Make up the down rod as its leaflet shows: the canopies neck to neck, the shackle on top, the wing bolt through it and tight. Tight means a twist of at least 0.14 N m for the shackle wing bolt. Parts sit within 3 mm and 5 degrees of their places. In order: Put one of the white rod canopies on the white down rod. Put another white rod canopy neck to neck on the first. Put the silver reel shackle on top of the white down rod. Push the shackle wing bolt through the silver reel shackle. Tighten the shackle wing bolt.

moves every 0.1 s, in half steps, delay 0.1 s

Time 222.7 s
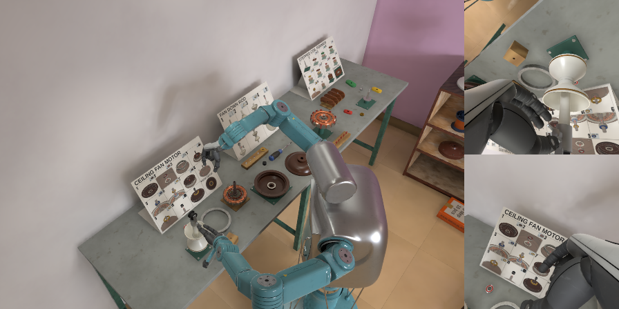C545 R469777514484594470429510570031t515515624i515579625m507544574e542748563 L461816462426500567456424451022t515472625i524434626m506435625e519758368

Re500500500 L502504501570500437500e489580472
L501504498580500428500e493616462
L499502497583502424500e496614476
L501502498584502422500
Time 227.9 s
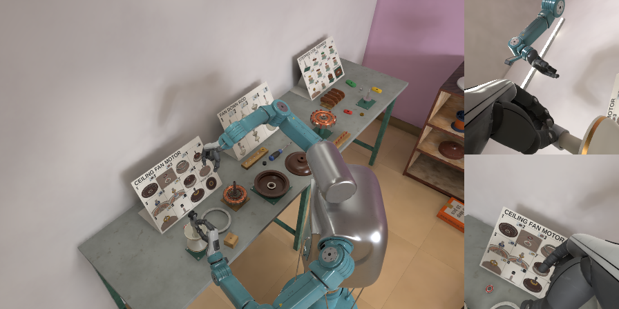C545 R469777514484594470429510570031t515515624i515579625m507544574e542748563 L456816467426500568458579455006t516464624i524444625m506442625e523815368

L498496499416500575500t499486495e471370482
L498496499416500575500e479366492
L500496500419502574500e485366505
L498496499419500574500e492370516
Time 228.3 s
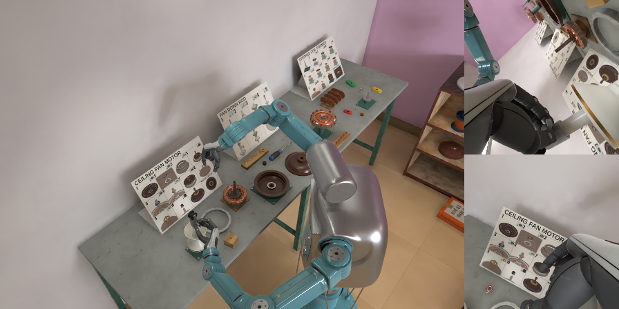C545 R469777514484594470429510570031t515515624i515579625m507544574e542748563 L456816467426500567433506426006t516464624i524444625m506442625e517790364

L497496501417500573500
L499494502417500573500
L499496502419498574500
L499496502417498576500e499446539
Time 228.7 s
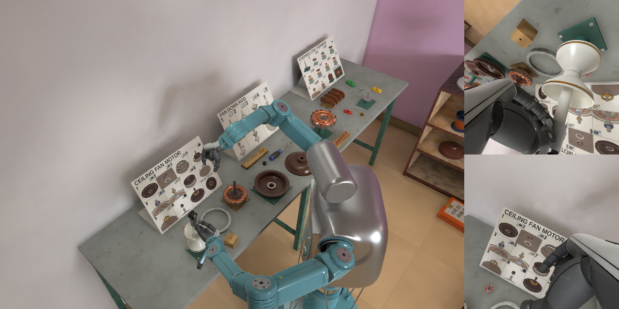C545 R469777514484594470429510570031t515515624i515579625m507544574e542748563 L456816466427500568452430448006t516464624i524444625m506442625e516764370

L502498501417500576500e489500526
L504502500410502576500e479528527
L504502500413500575500
L501502503419498574500t498486495
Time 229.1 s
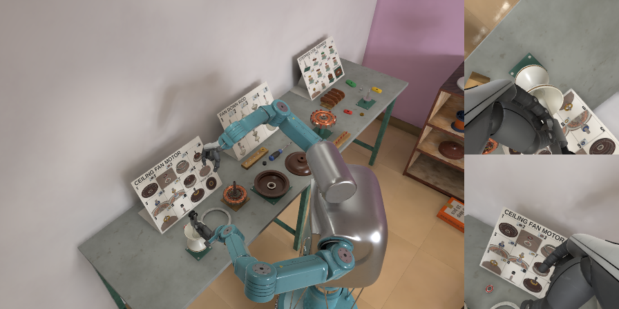C545 R469777513484594470429510570031t515515624i515579625m507544574e542748563 L456816466427500568503400504006t516464624i524444625m506442625e514760377

L500502504421500574500e479488598
L501502503422500572500t497490496i499507497m500504498
L501504503427500568500t500496499i500502499m500501499
L502504504441500557500t502500500i500499500m500499500e494502593
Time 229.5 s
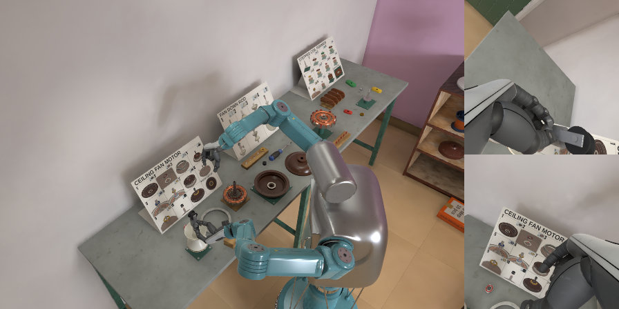C545 R469777514484594470429510570031t515515624i515579625m507544574e542748563 L456816466427501568552436557006t516464624i524444625m506442625e510758395

L506502501475498525500t502501500i500498500
L509502496511498490500t500501500i499498500m500498500e496510472
L513502487536500468500t500502500i500498500m500498500e497520425
L516502482547500459500t499505500i500493500m500494500e504512413
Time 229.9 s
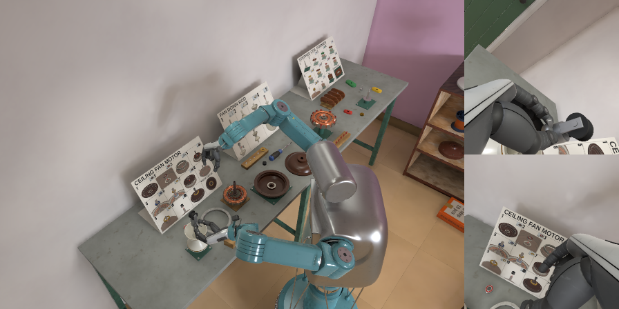C545 R469777514484594470429510570031t515515624i515579625m507544574e542747563 L457816466426501568562461568010t517466624i524442625m506440625e509759403

L518500483555500449500t499506500e513508407
L516500486566500440500t498504500e522506401
L511500490576500432500m501499500
L503500495580502428500
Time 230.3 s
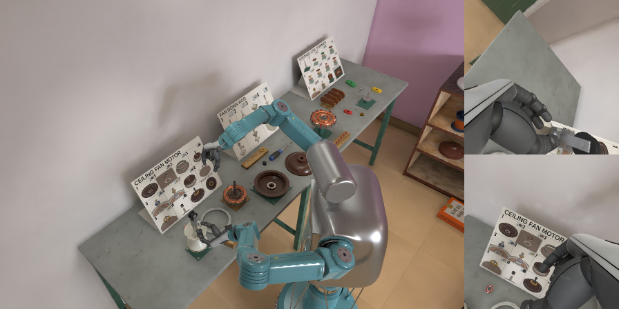C545 R469777514484594470429510570031t515515624i515579625m507544574e543747563 L461816463426500567538418542021t516471624i524435625m506435625e511761383

Re502500501 L498500499583502424500e532526419
L500502500581502423500
Re502500501 L502498501573502432500e522492469
L499500502564502443500
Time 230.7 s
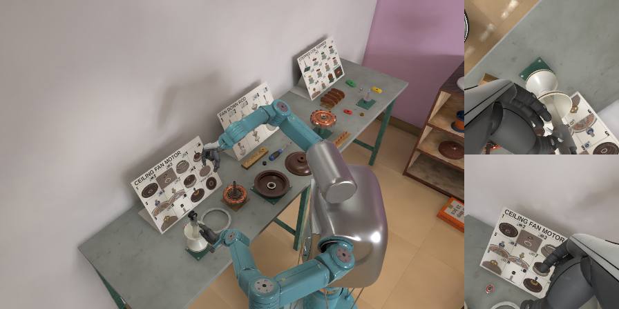C545 R469777514484594470429510570031t515515624i515579625m507544574e543748563 L461816462426501567484402485022t515472624i524435625m507435625e518766366

L496498500562500446500e503434533
L492496497570496440500e496474521
L500502500578502428500e490546489
Re498500499 L501504498583502424500e490604468
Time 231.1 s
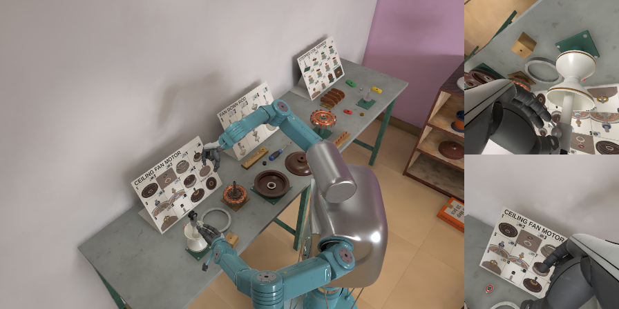C545 R469777514484594470429510570031t515515624i515579625m507544574e543747563 L461815462426500567444445438022t515472624i524435625m507435625e518763367

L502504497584502422500e496622469
L501502498584500422500
L502502501584500425500
L501502503584500425500
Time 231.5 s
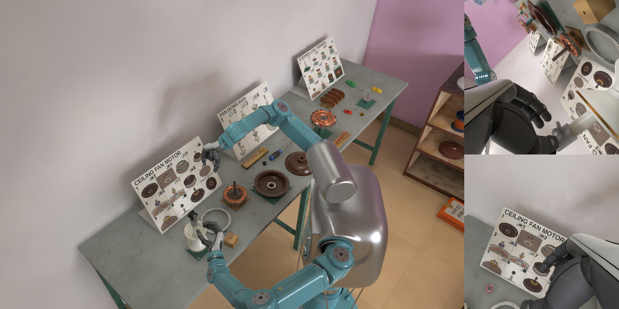C545 R469777513484594470429510570031t515515624i515579625m507544574e543747563 L461816462426501568434517427022t515472624i524435625m507435625e517781363

L500502500584498425500
L500500500584498425500
L499500502585498423500
L499502502585498423500
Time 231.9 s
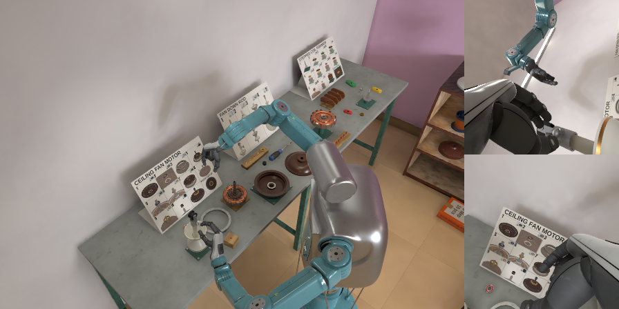C545 R469777514484594470429510570031t515515624i515579625m507544574e543747563 L461816462427501568465585461022t515472624i524435625m507435625e517798366

L502502501585498423500e507564526
L502500501583498424500
L501500503583500424500
L501500503585500423500e511544528
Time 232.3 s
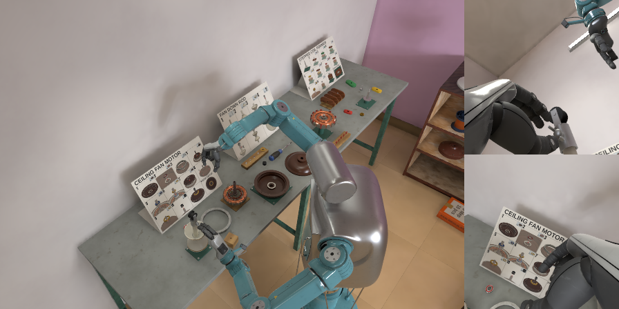C545 R469777514484594470429510570031t515515624i515579625m507544574e542748563 L461816462427500568527592529022t515472624i524435625m507435625e520815373

L502500504584498422500
L502500504581498423500e534570528
L502500504574500431500e552592530
L501500498546500460500
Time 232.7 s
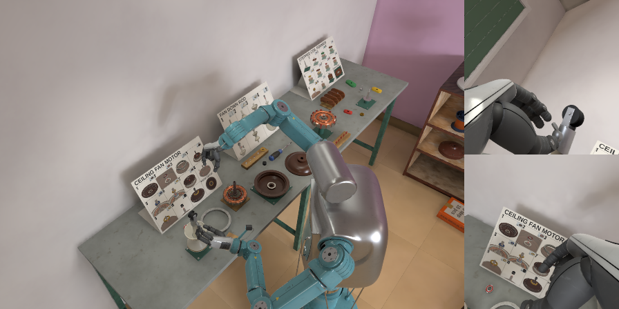C545 R469777514484594470429510570031t515515624i515579625m507544574e543747563 L461816462426501568562540567022t515472624i524435625m507435625e523824377

hold
hold
hold
L501498503528500475500e526538526
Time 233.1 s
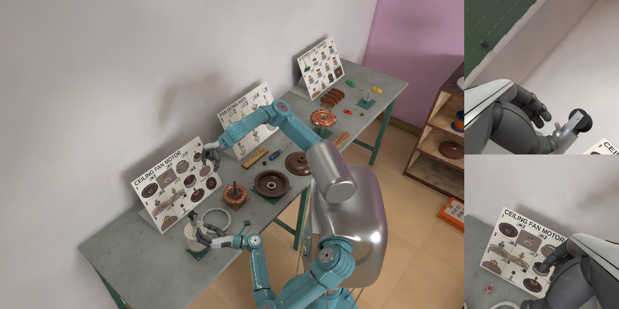C545 R469777514484594470429510570031t515515624i515579625m507544574e543748563 L461816462426500568567514573022t515472624i524435625m507435625e528831380

L500498504555500449500e548568556
L491500511564500439500e550570586
L481500516561500444500e540554603
L479500518538498465500e521526576
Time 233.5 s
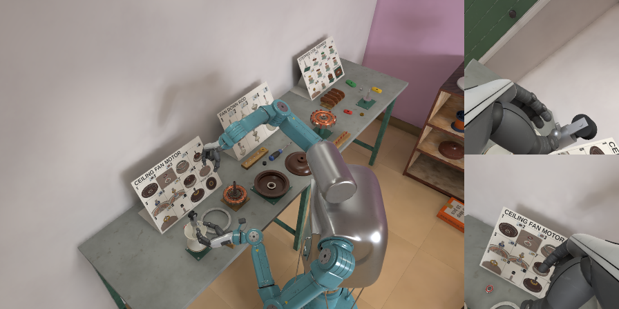C545 R469777514484594470429510570031t515515624i515579625m507544574e543748563 L460816463427500568565469570022t515472624i524435625m507435625e535842390

L482500514t500497500i500503500m500502500e503504537
L489498507t500495500i500505500m500504500
L496500502t500495500i500505500m500504500
L499500502500500500500t500495500i500505500m500504500
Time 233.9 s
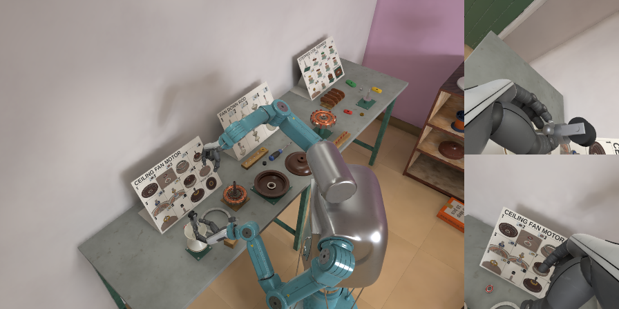C545 R469777514484594470429510570031t515515624i515579625m507544574e543747563 L457816466426500568558448563018t515469624i524437625m507437625e537845401

L499500502498500503500t500496500i500505500m500504500
L498500499481500519500t500496500i500505500m500504500
L498500499461500537500t499500500i500501500m500505500
L500500500441500553500t500495498i499502499m500501499e514506471
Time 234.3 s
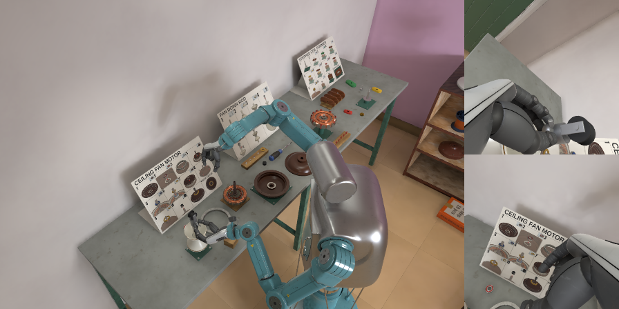C545 R469777514484594470429510570031t515515624i515579625m507544574e543747563 L456816467426500568561456566009t516466625i524442626m507441625e538845400

L500500500429500564500t500489496i499505498m500502498
L502500501422500572500t501486495i499507497m500502498
L500500500417500576500t501486496i499508497m499504498e487480442
L500500500416502578500t501486495i498508497m499505498
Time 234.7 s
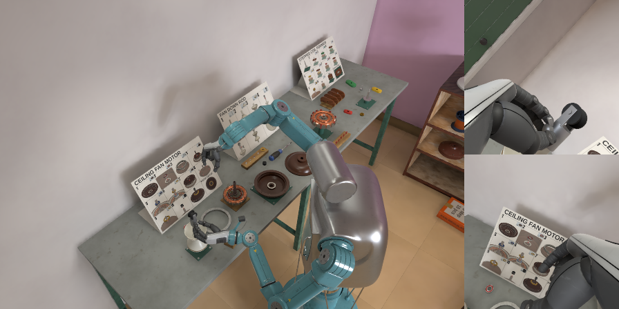C545 R469777514484594470429510570031t515515624i515579625m507544574e543748563 L456816467426501567564533570007t515464624i524442626m507442625e538843389

L501500498416502578500t501486495i498509497m499506498e470458442
L501500498416502578500m500505498
L498500499416502578500e455432448
L498500499416500578500
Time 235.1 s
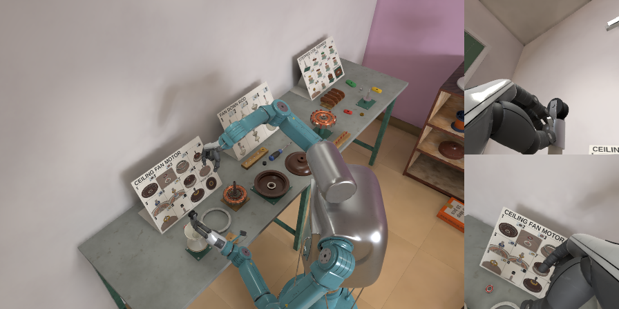C545 R469777514484594470429510570031t515515624i515579625m507544574e543747563 L456816467426500567531589534006t515464624i524442625m506443625e533836380

L499498497415500579500
L500498500414502578500
L498498499415502577500
L498498499416502578500
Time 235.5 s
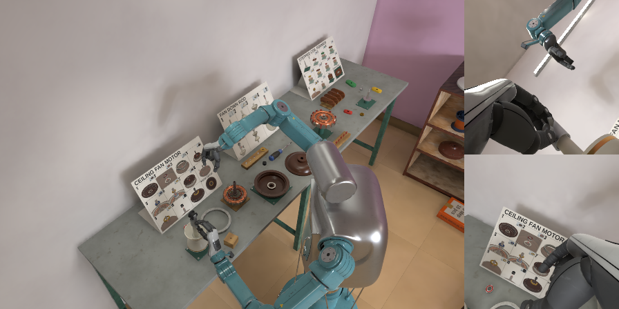C545 R469777514484594470429510570031t515515624i515579625m507544574e543747563 L456816467426500567474592472006t515464624i524442626m506443624e524820370

L500498500416502578500e468392473
L500498500415500577500e468370480
L500496500415500577500e475360491
L502496501415500577500t502489496i498508497m500504498e483366504
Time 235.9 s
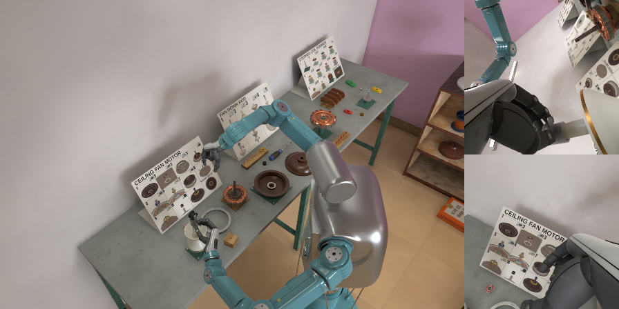C545 R469777514484594470429510570031t515515624i515579625m507544574e542748563 L456816466426500567436531430006t515463624i524442626m506442625e518798365

L502498501415500577500t501491498i498507498m500503499e494368513
L499498502415500577500t501491497
Re500500500 L499498502416500575500m500502499e500380545
L499498502416500575500t501489496i499508497
